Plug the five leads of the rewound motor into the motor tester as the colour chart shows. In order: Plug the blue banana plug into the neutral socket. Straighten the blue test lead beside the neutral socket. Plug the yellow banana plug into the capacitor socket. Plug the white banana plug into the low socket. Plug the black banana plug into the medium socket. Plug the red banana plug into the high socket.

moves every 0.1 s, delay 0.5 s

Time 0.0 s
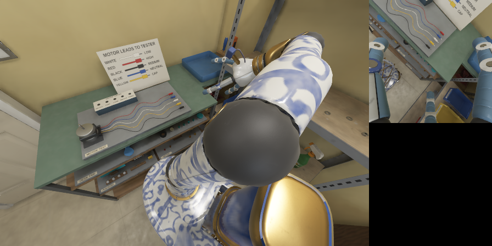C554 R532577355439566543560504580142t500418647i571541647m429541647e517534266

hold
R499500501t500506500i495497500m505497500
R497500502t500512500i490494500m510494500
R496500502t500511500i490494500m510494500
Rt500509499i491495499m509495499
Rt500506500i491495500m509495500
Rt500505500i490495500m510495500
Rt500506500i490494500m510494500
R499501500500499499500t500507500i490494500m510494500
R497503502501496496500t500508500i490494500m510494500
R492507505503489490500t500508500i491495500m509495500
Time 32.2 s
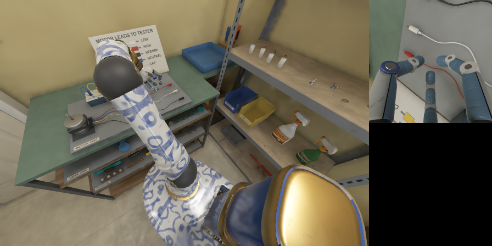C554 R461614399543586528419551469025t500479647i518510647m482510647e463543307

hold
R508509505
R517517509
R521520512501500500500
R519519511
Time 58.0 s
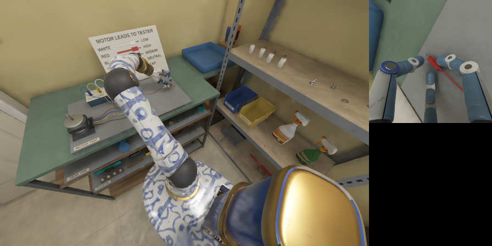C554 R472628423557574535437567462026t500479647i518510647m482510647e453560325

Rt500507498i492496497m508496497
Rt500515493i481490490m519490490
Rt500522488i473485482m527485482
Rt500499502i504503503m496503503
hold
Rt500499501i491498496m509498496
Rt500515490i476488483m524488483
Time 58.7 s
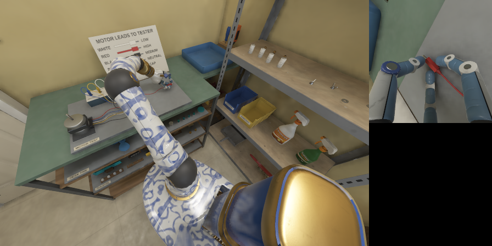C554 R473630424557574535437567462020t500482647i516509646m485508646e453560325

Rt500525482i467482470m533482470
Rt500519486i469486473m531485473
R501499500t500516488i469486473m531486473
R501494500t500515489
R500486500500500501500t500514490
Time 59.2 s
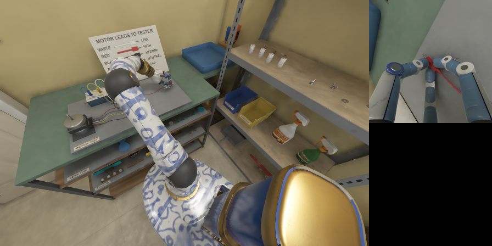C554 R473630424557574535437567462010t500488645i512506646m488506646e453560325

R500471500500503507500
R501460500500506513500
R502471500500505510500
R500490500499502504500
hold
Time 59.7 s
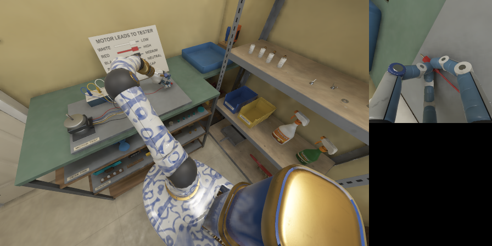C554 R473629424557574535436567462000t500497639i510502644m490502644e453560325

hold
hold
hold
R492490499500504507500
R484481498500508514500
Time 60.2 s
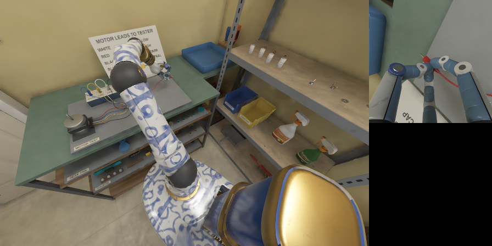C554 R473616424549581531426558466000t500497639i510502644m490502644e460555325

R481481497499509516500
R480484497499508517500
R478487496499508518500
R478489496499509517500
R477492496499509517500
R477493496500509518500
